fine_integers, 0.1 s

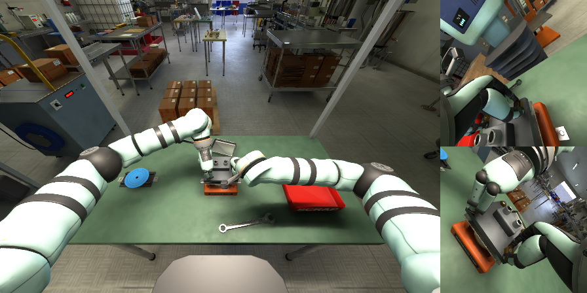R 419 -55 121, 0 0 -100, 98 20 0, 4, tips 13 27 104, 14 51 106, 6 36 60. L 419 50 121, 0 0 -100, 93 36 0, 4, tips 13 -27 104, 13 -52 105, 6 -37 59. Base. Head 0 42. Camera 119 0 598, 69 0 -73, 0 -100 0
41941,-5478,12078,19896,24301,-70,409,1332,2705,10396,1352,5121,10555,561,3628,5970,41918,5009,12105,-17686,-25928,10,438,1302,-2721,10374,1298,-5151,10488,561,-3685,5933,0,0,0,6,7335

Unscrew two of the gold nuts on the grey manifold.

41939,-5407,12137,14164,28031,-67,0,1396,4027,9950,1591,3507,9979,560,3627,5756,41940,5007,12146,-11653,-29135,21,0,1408,-4065,9990,1500,-3849,10023,561,-3685,5633,3,1,0,3,7335
